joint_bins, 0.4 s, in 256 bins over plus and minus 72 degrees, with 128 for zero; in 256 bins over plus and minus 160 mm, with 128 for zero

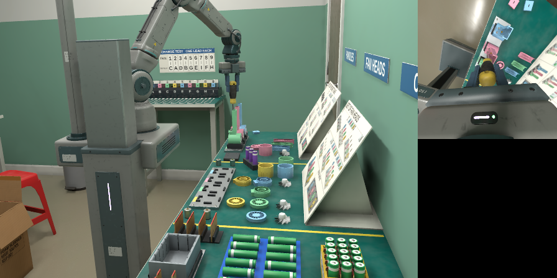R joints 35 28 2 96 -1 55 -63, 495 -291 1058, 0 0 -100, 50 -87 0, 31. Torso joints 582. Base. Camera -1285 -549 1285, 95 20 -24, 20 -98 -4

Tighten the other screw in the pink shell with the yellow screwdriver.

132 129 134 129 125 126 103 1 128 128 128 128
